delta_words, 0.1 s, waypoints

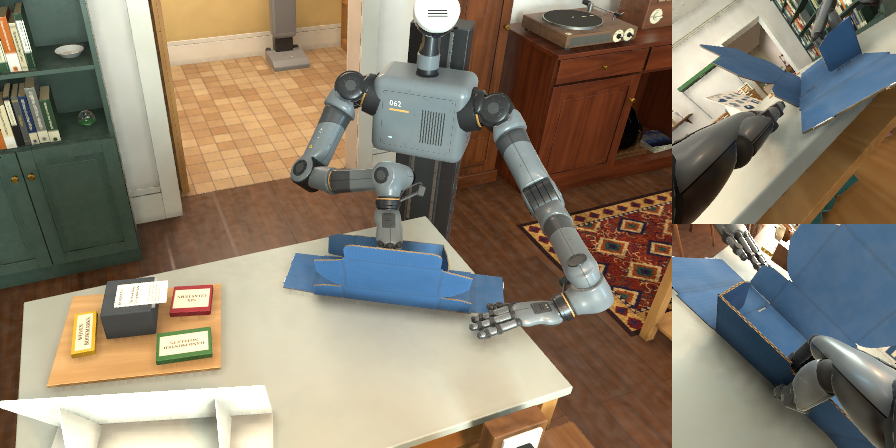R 156 1011 1264, 0 100 6, -4 6 -100, 0, tips 17 39 123, 24 53 123, 6 52 124, -13 49 119. L 411 1050 1020, -37 93 -4, 92 37 8, 25, tips 59 -103 74, 33 -138 102, 6 -151 104, -22 -141 101. Base. Camera 1829, 1 58 81, 100 -1 0

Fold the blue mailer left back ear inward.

R left 1 down 11 away 2 tipaway 1t505535481i499482491m500490495r500498499 L left 3 down 7 away 15 tipaway 0 open 1t499500500i501496495m500498497r500499498 B500500500
